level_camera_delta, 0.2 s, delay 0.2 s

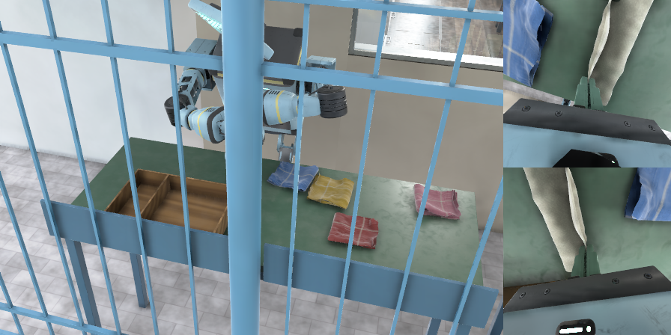R -25 1133 1541, 7 100 2, 98 -7 -16, 2. L -2 1131 1666, 6 100 -8, -98 7 16, 2. Base. Camera 1170, 0 58 82, 100 0 0

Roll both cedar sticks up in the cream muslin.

R499509500500500500498 L499509500500500500498
